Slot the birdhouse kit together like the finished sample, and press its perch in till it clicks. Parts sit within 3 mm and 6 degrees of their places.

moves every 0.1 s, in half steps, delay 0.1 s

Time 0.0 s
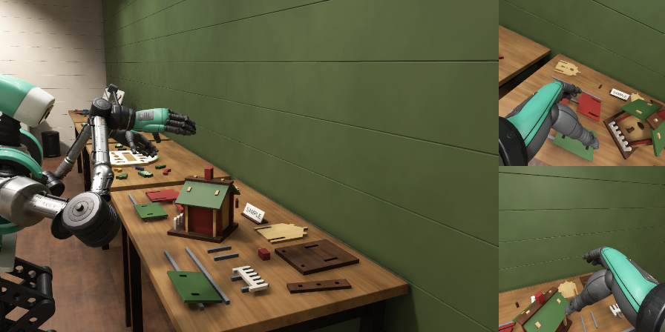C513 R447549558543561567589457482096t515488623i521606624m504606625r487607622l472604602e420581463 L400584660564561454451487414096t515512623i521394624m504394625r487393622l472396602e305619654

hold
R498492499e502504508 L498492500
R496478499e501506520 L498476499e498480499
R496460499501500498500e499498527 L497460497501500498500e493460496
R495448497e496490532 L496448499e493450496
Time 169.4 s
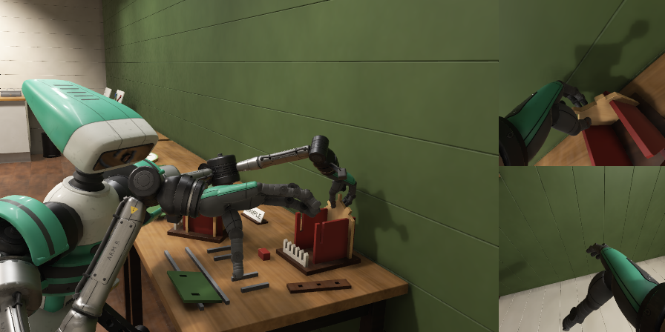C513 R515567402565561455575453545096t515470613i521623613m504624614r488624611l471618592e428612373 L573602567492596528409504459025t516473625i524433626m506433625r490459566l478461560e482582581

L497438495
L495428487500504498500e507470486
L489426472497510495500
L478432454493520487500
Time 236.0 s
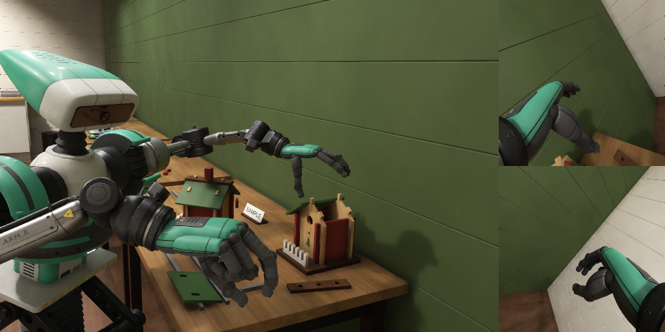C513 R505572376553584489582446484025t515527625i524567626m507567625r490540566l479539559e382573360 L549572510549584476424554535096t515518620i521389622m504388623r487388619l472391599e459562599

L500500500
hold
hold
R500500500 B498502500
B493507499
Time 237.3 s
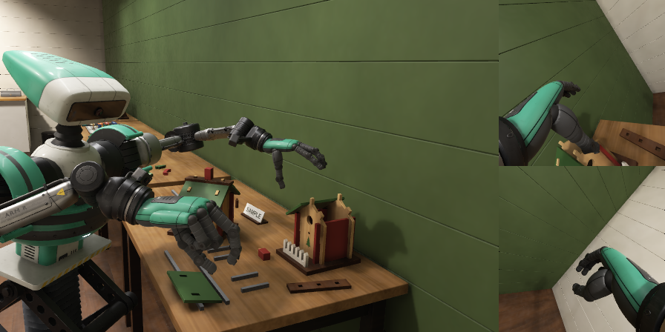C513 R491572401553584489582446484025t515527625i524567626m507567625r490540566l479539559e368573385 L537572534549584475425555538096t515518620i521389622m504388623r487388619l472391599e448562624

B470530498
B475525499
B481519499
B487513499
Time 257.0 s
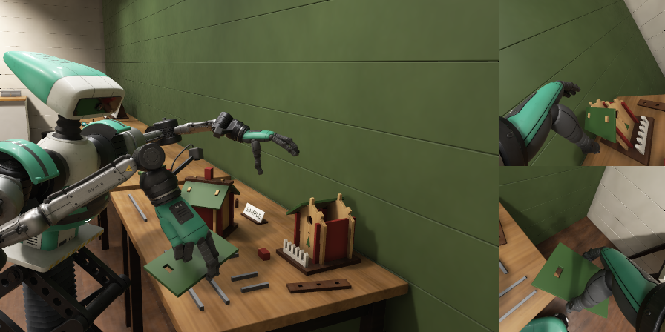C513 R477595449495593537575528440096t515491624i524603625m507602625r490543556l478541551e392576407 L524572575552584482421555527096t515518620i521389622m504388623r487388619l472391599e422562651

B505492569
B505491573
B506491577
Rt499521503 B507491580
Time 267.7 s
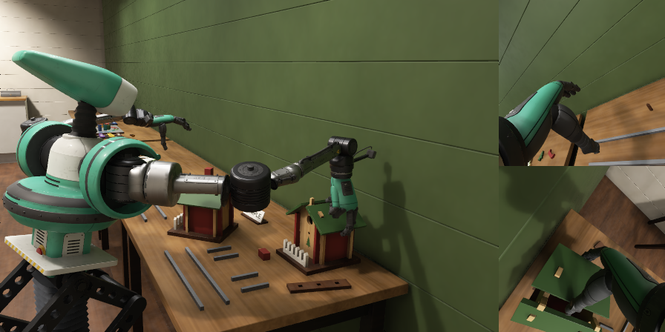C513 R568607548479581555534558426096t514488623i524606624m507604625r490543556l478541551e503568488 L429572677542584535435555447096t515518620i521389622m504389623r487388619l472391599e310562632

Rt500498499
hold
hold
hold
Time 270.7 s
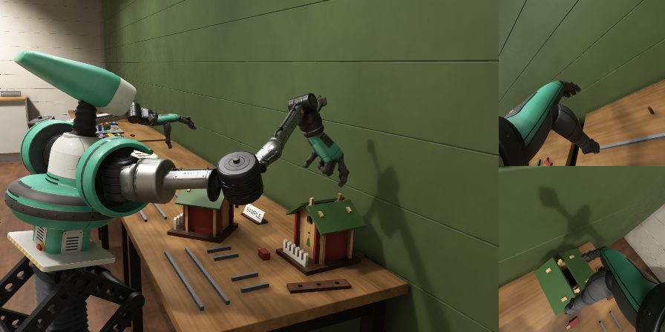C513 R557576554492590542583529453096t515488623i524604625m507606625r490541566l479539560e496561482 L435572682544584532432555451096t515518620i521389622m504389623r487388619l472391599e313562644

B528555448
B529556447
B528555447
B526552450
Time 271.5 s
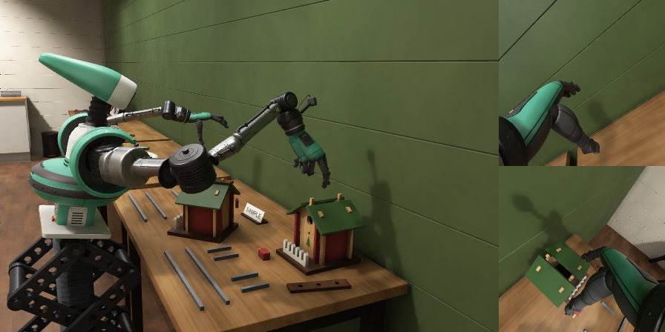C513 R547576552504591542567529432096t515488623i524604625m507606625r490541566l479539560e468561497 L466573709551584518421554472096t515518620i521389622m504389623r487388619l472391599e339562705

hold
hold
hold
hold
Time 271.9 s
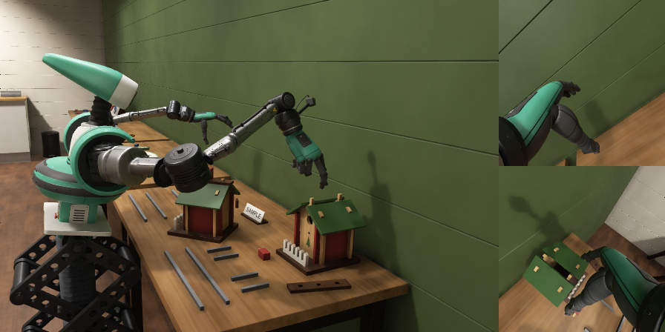C513 R546576550505591542565529430096t515488623i524604625m507606625r490541566l479539560e465561499 L469572709552584517420555474096t515518620i521389622m504389623r487388619l472391599e342562710

hold
hold
hold
hold
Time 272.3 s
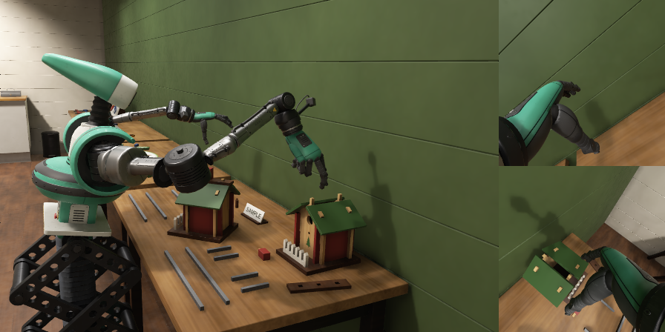C513 R546576550505591542565529430096t515488623i524604625m507606625r490541566l479539560e465561499 L469573710552584517420555474096t515518620i521389622m504389623r487388619l472391599e342562710

hold
hold
R500476500t500504502i500496501m500496500
R500450500t500510502i500490501m500490500
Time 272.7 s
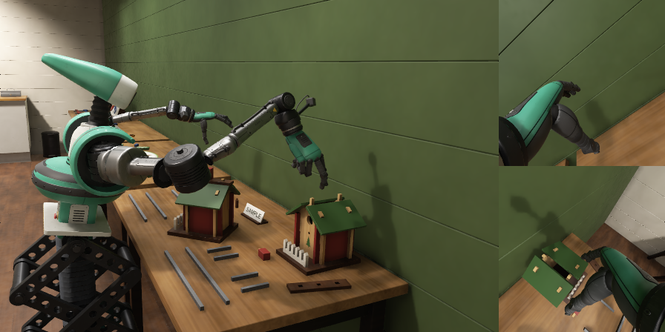C513 R546576550505591542565529430096t515488623i524604625m507606625r490541566l479539560e465561499 L469572709552584517420555474096t515518620i521389622m504389623r487388619l472391599e342562710

R498424499t500511501i500490500m500489500
R497408497t500513500m500489500
R499396496t500510500i500493499m500488500
R500396494498502500500t500510500i500490500m500488500
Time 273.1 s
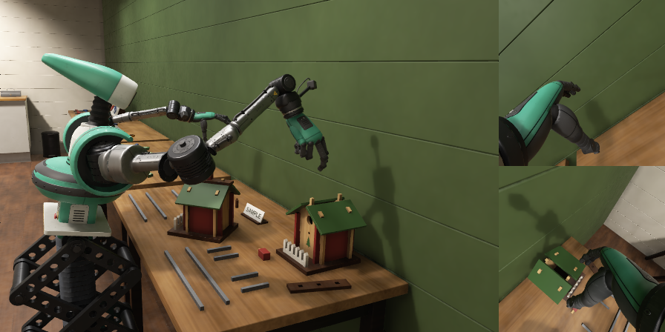C513 R546561549505591542565529430078t515500625i524592626m507595625r490541566l479539560e468555504 L469572709552584517420555474096t515518620i521389622m504389623r487388619l472391599e342562710

R500396492496504501500t500502500i500499500m500499500e503432553
R499396488496504501500t500507500i500498500m500499500r500500499l500500499
R493400479494508500500t500502500i500497500m500496500r499500500l501500500
R482410472490512501500t500503500i500496500m500495500l501500500e477426545
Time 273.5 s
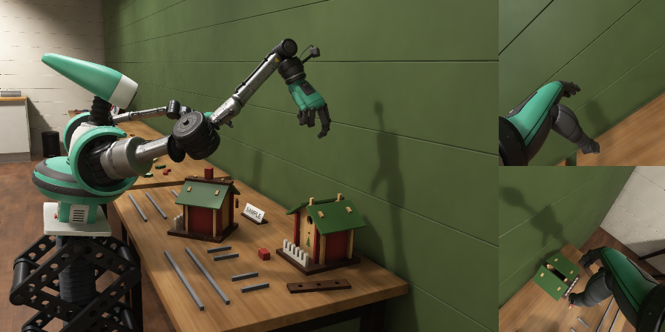C513 R546538547505591540563528428064t515508625i524588626m507588626r490541566l479539560e469541516 L469572709552584517420555474096t515518620i521389622m504389623r487388619l472391599e342562710

R474434455486518502500t500502500i500496500m500495500e467430515
R472462439482526503500t500503500i500499500m500499500e463446491
R490502430481528505500t500510499i500496500m500496499r500500498l500500498e478476485
R513536431479528505500t500500499i500499500m500499500r501500500l500499500
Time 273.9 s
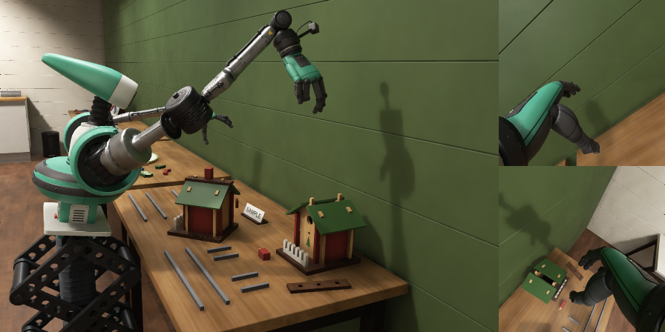C513 R541524538508595530552521418055t515512625i524583626m507582626r490540566l479539560e462527520 L469572710552584517420555474096t515518620i521389622m504389623r487388619l472391599e342562710

R533562442481526505500t500498500l500500501
R541578452485522504500r500500501l500500501
R535588460486518503500m500501500
R524592467488514501500
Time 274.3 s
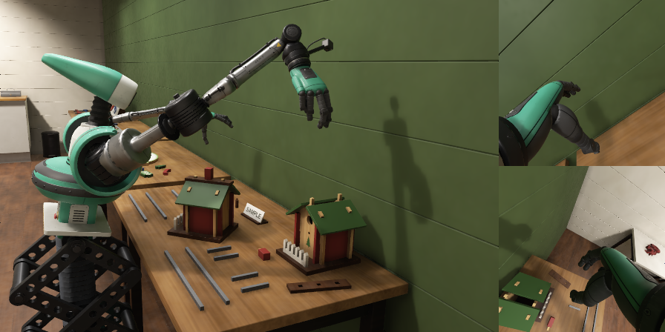C513 R547535524509598515535511407053t515513624i524581626m507581626r490540566l479539560e464531518 L469572709552584517420555474096t515518620i521389622m504389623r487388619l472391599e342563710

R515596471492510500500
R508600475494510501500e501542454
R505602478494508501500
R502602483496506501500
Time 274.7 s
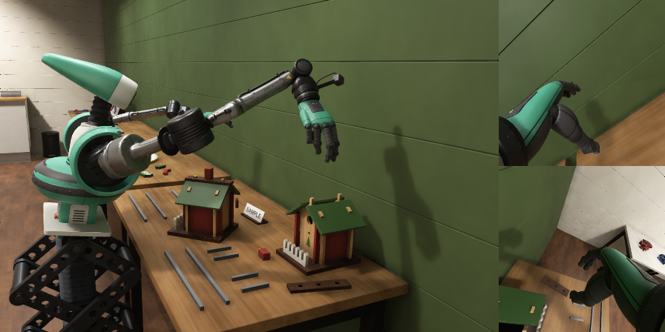C513 R551556518509599507526504404054t515512625i524581626m507581625r490540566l479539560e466541509 L469572709552584517420555474096t515518620i521389622m504389623r487388619l472391599e342562710

R502602485496506501500
R503600487496506501500
R501602489498504500500e496532478
R501602489498504500500
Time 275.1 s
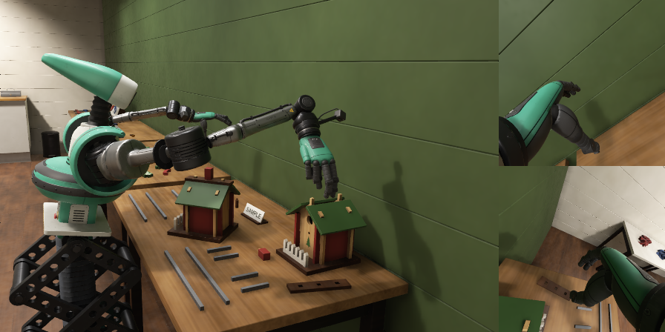C513 R551579514509600503522501402054t515512625i524581626m507581625r490540566l479539560e465550502 L469572709552584517420555474096t515518620i521389622m504389623r487388619l472391599e342562710

R501602489
R502602491498502500500
R500602494
R501602496e501522498
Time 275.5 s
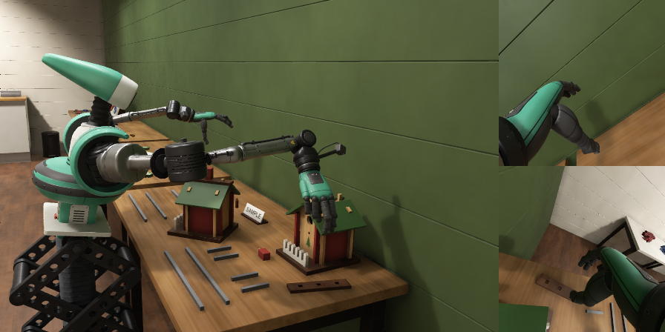C513 R552602512509600502520500402054t515512625i524581626m507581625r490540566l479539560e465557499 L469572709552584517420555474096t515518620i521389622m504389623r487388619l472391599e342563710

R501598496
R500590498
R500572498
R500548500
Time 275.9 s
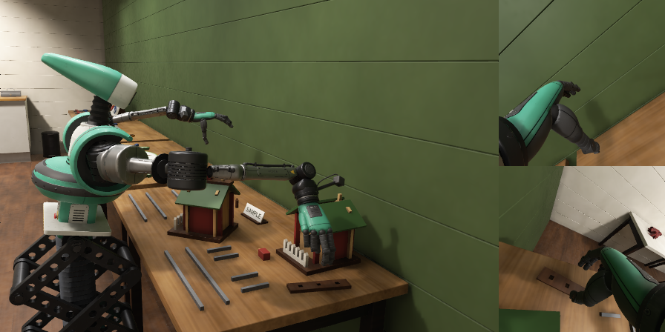C513 R552623511508600502520500402054t515512625i524581626m507581625r490540566l479539560e466563499 L469572709552584517420555474096t515518620i521389622m504389623r487388619l472391599e342562710

R500524500
hold
hold
hold
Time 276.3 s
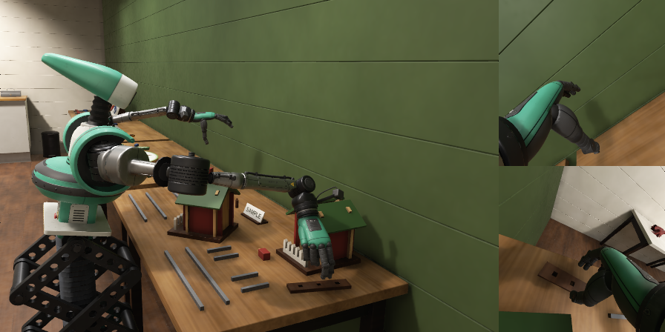C513 R552630511509600502520500402054t515512625i524581626m507581625r490540566l479539560e466565499 L469572709552584517420555474096t515518620i521389622m504389623r487388619l472391599e342562710

hold
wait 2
R497518503
R495536505498500500500
R497540505
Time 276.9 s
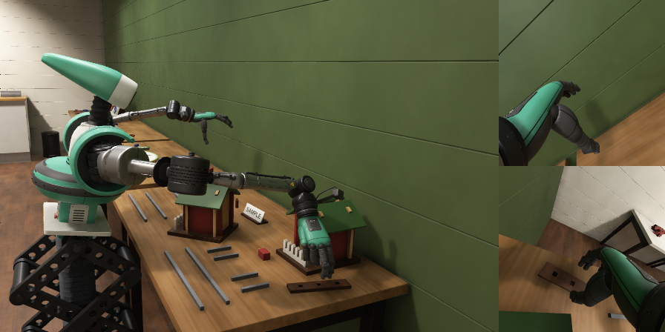C513 R551631511509600502520500402054t515512625i524581626m507581625r490540566l479539560e466565499 L469572709552584517420555474096t515518620i521389622m504389623r487388619l472391599e342562710

R499534502
R498530500
R500524500
R500514500
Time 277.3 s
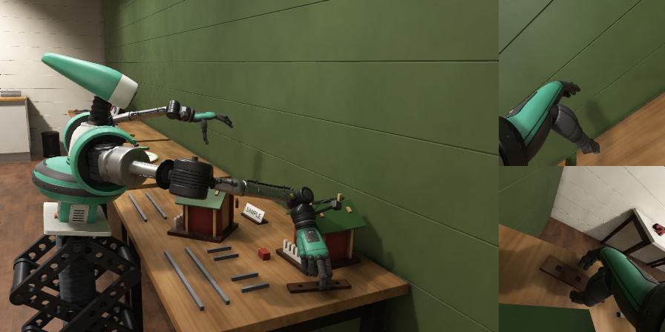C513 R551639512508600501520499402054t515512625i524581626m507581625r490540566l479539560e467568501 L469572709552584517420555474096t515518620i521389622m504389623r487388619l472391599e342562710

hold
hold
R500502498
R500506498
R498506499
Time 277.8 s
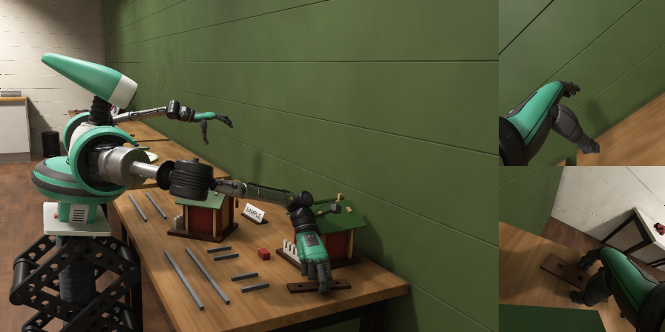C513 R551641512508600501520499402054t515512625i524581626m507581625r490540566l479539560e467569501 L469572709552584517420555474096t515518620i521389622m504389623r487388619l472391599e342562710

hold
hold
Rt500503500i500497500m499498501
Rt500505500i500495500m499496501
Rt500505500m499495501
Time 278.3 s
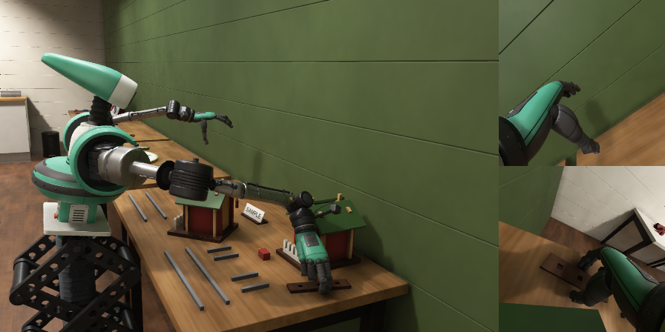C513 R551642512509600500520499402052t515513625i524580626m507581625r490540566l479539560e467569501 L469572710552584517420555474096t515518620i521389622m504389623r487388619l472391599e342562710

Rt500505500i500495500
Rt500504500i500494500m500495500
Rt500504500i500494500m500495500
Rt500504500i500494500m500495500
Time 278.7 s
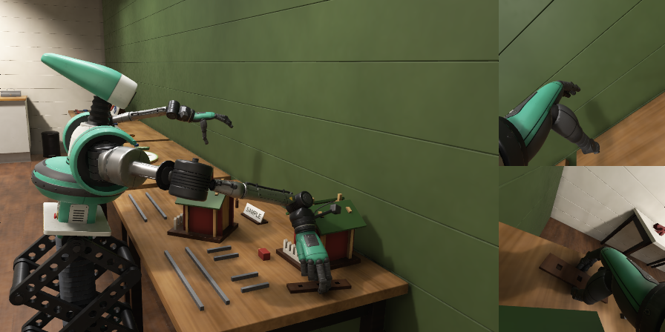C513 R551641511509600500520498402041t515519625i524573626m507578625r490540566l479539560e467569501 L469572709552584517420555474096t515518620i521389622m504389623r487388619l472391599e342562710

Rt500504500i500494500m500495500
Rt499500500i500499500m499495500
Rm499495500
Rm500495500
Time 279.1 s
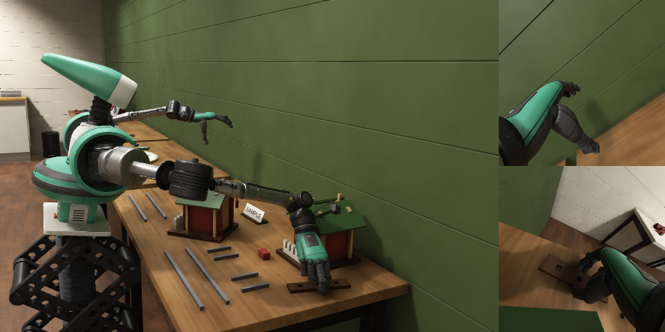C513 R551641511509600500520498402037t515520625i524571626m507574625r490540566l479539560e467569501 L469572709552584517420555474096t515518620i521389622m504389623r487388619l472391599e342562710

Rm500495500
Rm500495500
Rm500495500
Rt500502499i500498499m499500500
Rt501509499i500495499m500498500r500500499l500500499
Rt501516497i499492498m500495498r500500497l501500497
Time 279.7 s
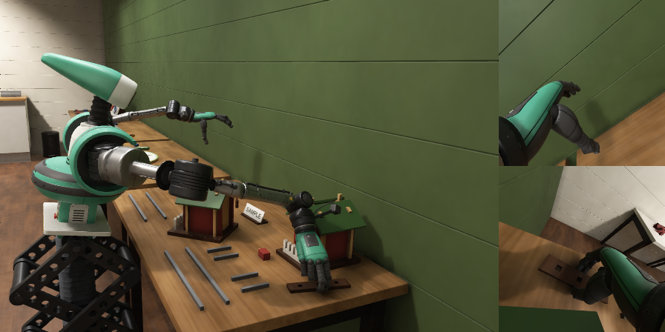C513 R551642511509600500520499402036t515519625i524570626m507570625r490540566l479539560e467569501 L469572709552584517420555474096t515518620i521389622m504389623r487388619l472391599e342562710

Rt502519496i499490498m500492498
Rr500500497
Rm499492498r500500497l501500497
hold
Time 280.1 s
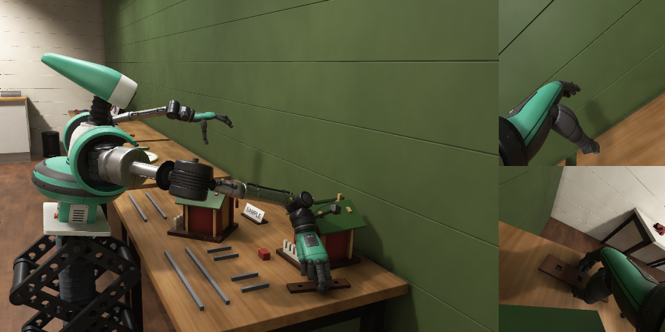C513 R551642512508600501520499402033t515522624i524570625m507571625r490540563l479539557e467569501 L469572709552584517420555474096t515518620i521389622m504389623r487388619l472391599e342562710

Rr500500497
R500504500r500501497l500500498
hold
hold
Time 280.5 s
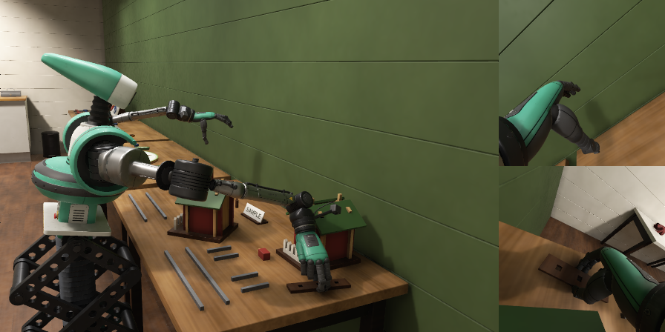C513 R551642512508600501520499402033t515522624i524570625m506570624r490540559l479539554e467569501 L469572709552584517420555474096t515518620i521389622m504389623r487388619l472391599e342562710

Rr500501498l500501498
R500502500
R500500500
Rr499501499l500501499
R498498500
R498496500
R500494500
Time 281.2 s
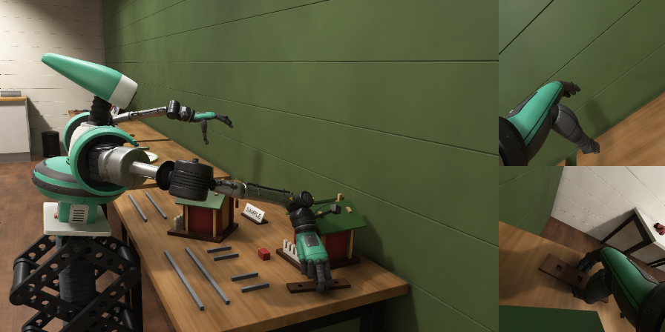C513 R551641512508600501520499402033t515522624i524570626m506570625r490542556l478541551e467569501 L469572709552584517420555474096t515518620i521389622m504389623r487388619l472391599e342562710

R500490500
R500482500
R500472500
R500454502e499480496
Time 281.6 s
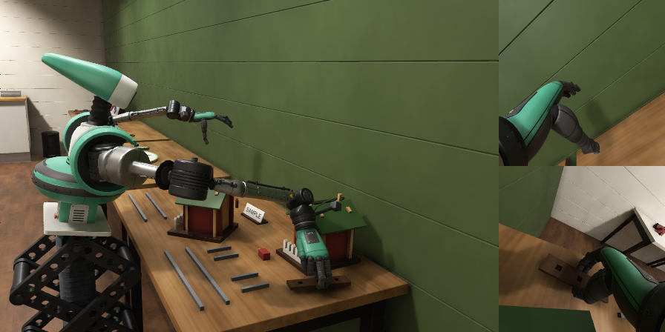C513 R551639512508600501520499402033t515522624i524570626m506570625r490542556l478541551e467568501 L469572709552584517420555474096t515518620i521389622m504389623r487388619l472391599e342562710

R500436506
R501416512
R503402518
R505398526500498500500
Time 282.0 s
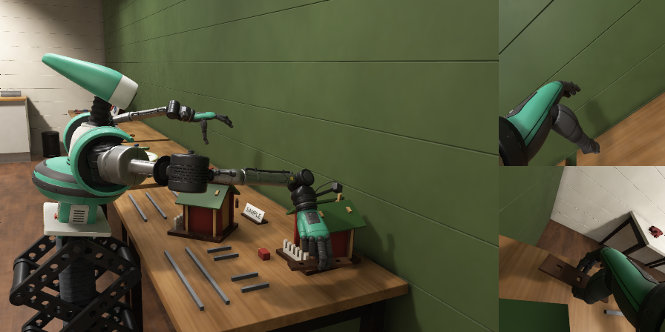C513 R551623514509600501520499402033t515522624i524570626m506570625r490542556l478541551e466564499 L469572709552584517420555474096t515518620i521389622m504389623r487388619l472391599e342563710

R505400534500494502500e509466518
R507402542500492502500e508464523
R510404545500492500500e509464529
R509410551500492500500
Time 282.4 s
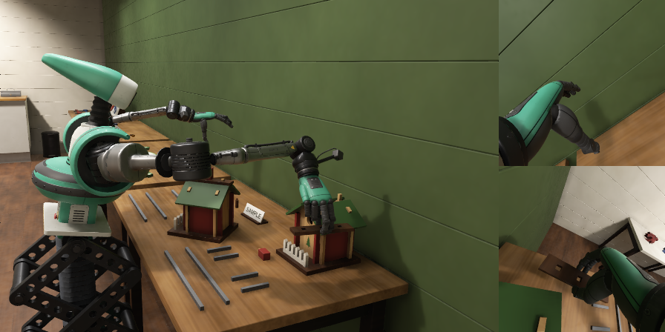C513 R553602521508600502524500403033t515522624i524570626m506570625r490542556l478541551e467557502 L469572709552584517420555474096t515518620i521389622m504389623r487388619l472391599e342563710

R511410557500490500500
R512416563500488500500
R514420569500486500500
R516428577500486500500
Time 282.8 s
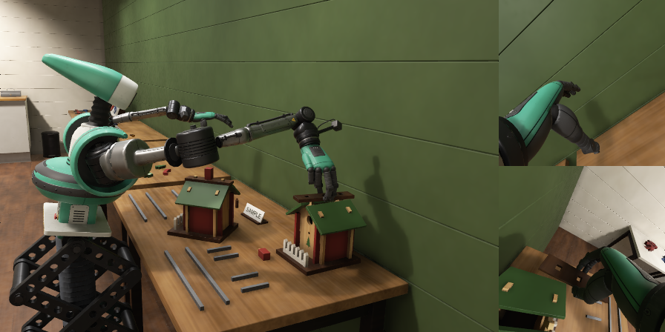C513 R555583534508600502532500405033t515522624i524570626m506570625r490542556l478541551e470550512 L469572709552584517420555474096t515518620i521389622m504389623r487388619l472391599e342563710

R515440583500484498500
R517470589500484498500e510482572
R517502589502484500500e509494566
R514542569502490500500e511512545
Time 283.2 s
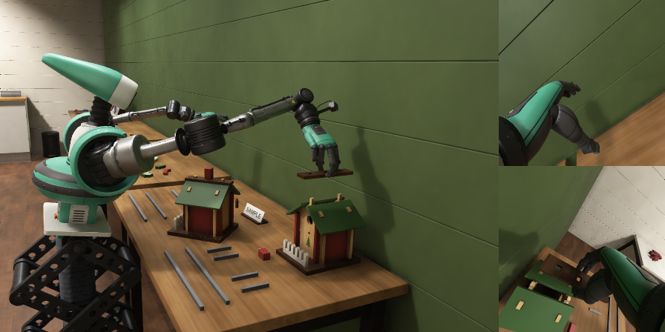C513 R559573552508600503543500410033t515522624i524570626m506570625r490542556l478541551e473544527 L469572709552584517420555474096t515518620i521389622m504389623r487388619l472391599e342563710

R509570543500496498500e511524518
R505568519
R501550506
R500524500
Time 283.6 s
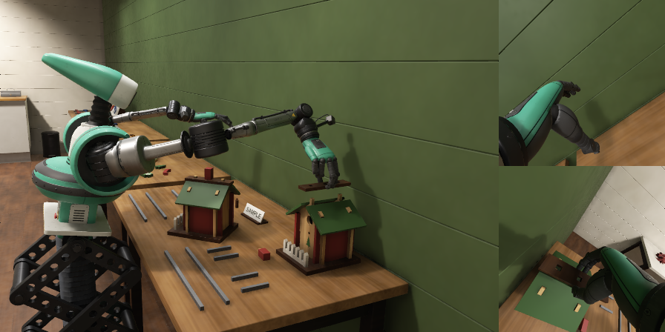C513 R560586561508600503546499411033t515522624i524570626m506570625r490542556l478541551e475548533 L469572709552584517420555474096t515518620i521389622m504389623r487388619l472391599e342562710

Rt501517496i498489497m500492498r500501499l500501500
hold
hold
hold
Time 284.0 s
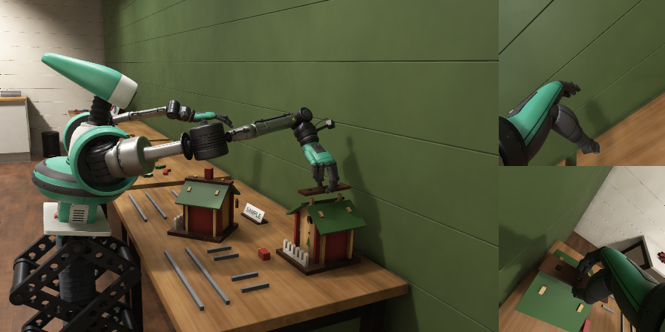C513 R560588561508600504546500411033t515522624i523569625m506570625r490543556l478542551e475550532 L469572709552584517420555474096t515518620i521389622m504389623r487388619l472391599e342562710

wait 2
R501508496
R504516493
R505512495
R501504498
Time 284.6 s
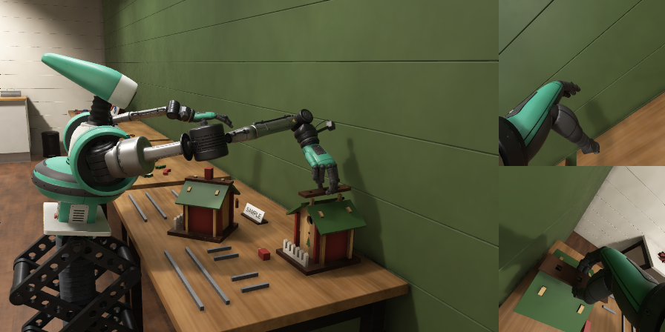C513 R561590560508600504546500411033t514522624i523569625m506570625r490543556l478542551e475551532 L469572709552584517420555474096t515518620i521389622m504389623r487388619l472391599e342562710

R500500500500500498500
hold
hold
hold
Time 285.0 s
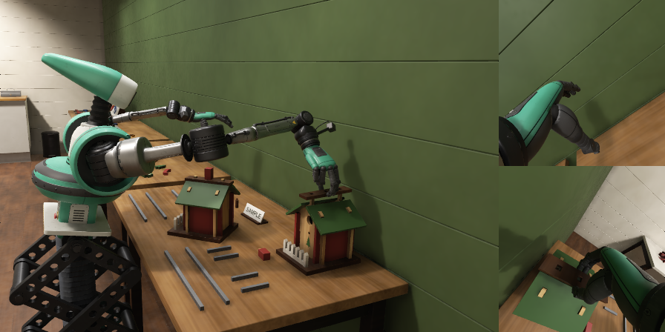C513 R561590560509600503546499411033t514522624i523569625m506570625r490543556l478542551e475551531 L469572709552584517420555474096t515518620i521389622m504389623r487388619l472391599e342562710

hold
R498500500498502500500
R499502502496504501500
R500506502
R500508500499502502500
R500506498
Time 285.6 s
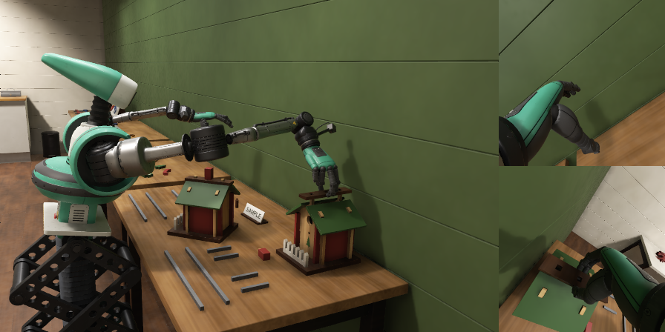C513 R561591560508600502544498410033t514522624i523569625m506570625r490543556l478542551e475551533 L469572709552584517420555474096t515518620i521389622m504389623r487388619l472391599e342562710

R500504500
R500504500
hold
hold
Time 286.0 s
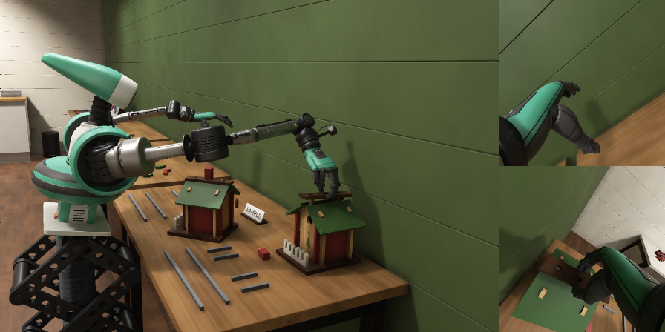C513 R561592560507600501544498410033t515522624i523569625m506570625r490543556l478542551e476552534 L469572709552584517420555474096t515518620i521389622m504389623r487388619l472391599e342562710

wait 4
Rt500517496i499490498
R501500498
hold
R502500501
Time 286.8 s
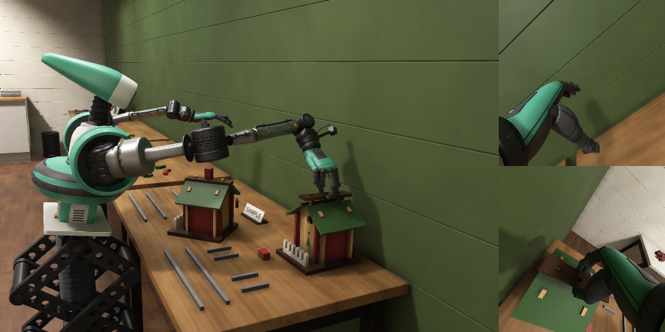C513 R561593560507600501544498410033t514522624i523569625m506570625r490543556l478542551e476552534 L469572709552584517420555474096t515518620i521389622m504389623r487388619l472391599e342562710

R501500504
R499500504
R497500503
hold
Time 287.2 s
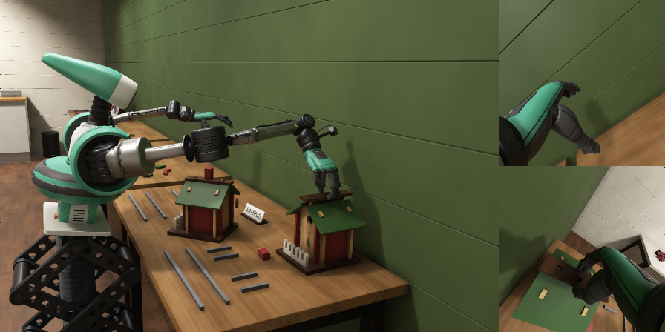C513 R562593560508600501543498410033t514522624i523569626m506570625r490543556l478542551e476552534 L469572709552584517420555474096t515518620i521389622m504389623r487388619l472391599e342562710

R496500501
R494500501
R496500499
R499500496
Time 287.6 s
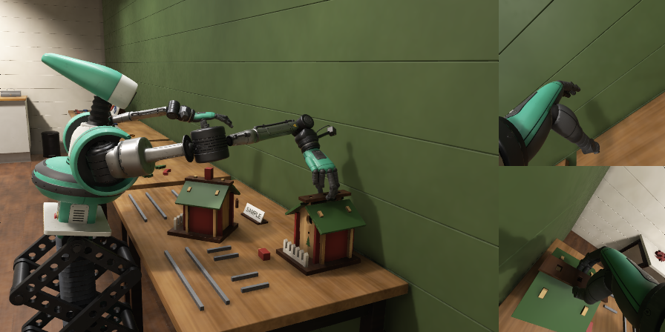C513 R561593560508600501544498410033t514522624i523569626m506570625r490543556l478542551e476552534 L469572709552584517420555474096t515518620i521389622m504389623r487388619l472391599e342562710

hold
R501498496
R501498498
R502500500
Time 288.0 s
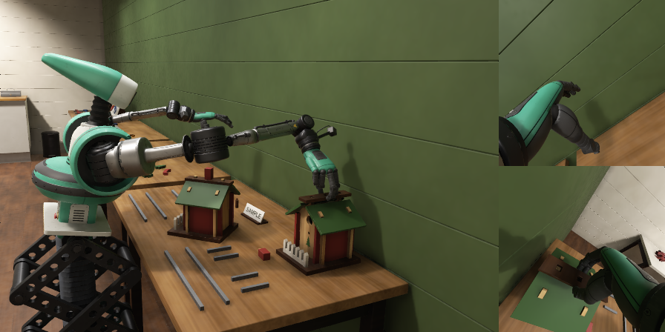C513 R561593560508600501544498410033t514522624i523569626m506570625r490543556l478542551e476552533 L469572709552584517420555474096t515518620i521389622m504389623r487388619l472391599e342562710

R500506500
R500510500t502517496m500492497
R500512502
R499510502
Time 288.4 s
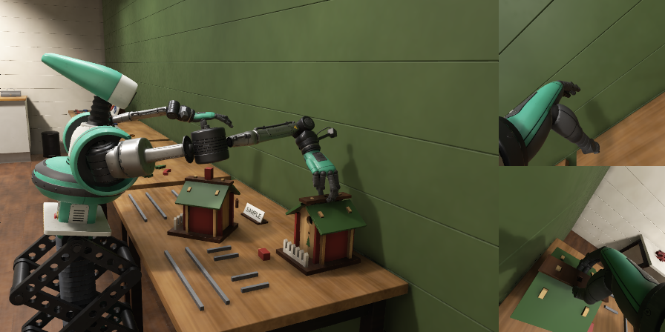C513 R561595560507600501544498410033t514522624i523569626m506570625r490543556l478542551e476553533 L469572709552584517420555474096t515518620i521389622m504389623r487388619l472391599e342562710

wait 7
Rt501509499i500495499m500496499
Rt500501500i500499500m500499500
Rt500499500i500501500m500501500
Rt500499500i500502500m500502500
Rt500498500i500502500m500502500
Rt500497500i500502500m500503500
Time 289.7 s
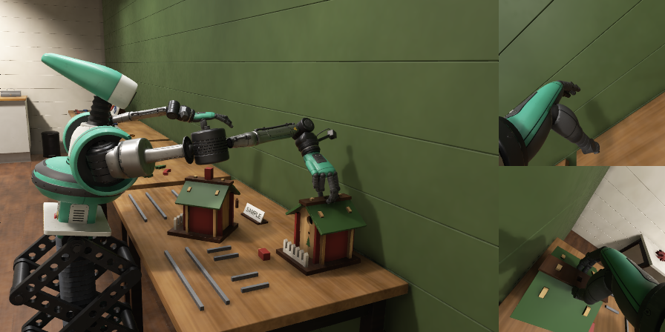C513 R561596560508600501544498410037t514520624i524571626m507572625r490543556l478542551e476553533 L469572709552584517420555474096t515518620i521389622m504389623r487388619l472391599e342562710

R500500500t500492500i500509500m500508500r500498504l501498502
Rt501494500r500499504l500499503
Rr500498507l501498506
Rl500500504
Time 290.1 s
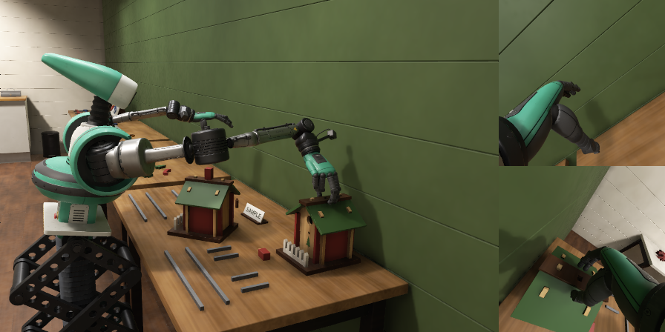C513 R561596560507600501544498410051t514513624i524580626m507580625r490542559l478541553e476553533 L469572709552584517420555474096t515518620i521389622m504389623r487388619l472391599e342562710

Rr500500504
Rr500500502l500500502
Rr500500502
hold
Rr500500502l501500501
hold
